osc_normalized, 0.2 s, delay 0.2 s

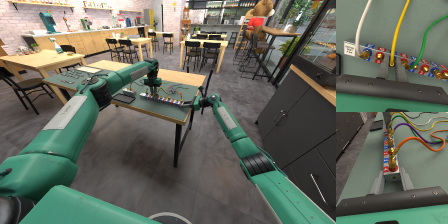R 767 90 20, 12 92 -38, 99 -13 0, 35. L 801 309 50, 0 0 -100, -1 -100 0, 15. Camera 139 23 474, 74 20 -64, 26 -97 0

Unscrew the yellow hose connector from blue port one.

[0.000, 0.001, 0.000, 0.000, 0.000, 0.000, 0.56, 0.000, 0.001, 0.000, -0.001, 0.002, 0.343, 0.46]
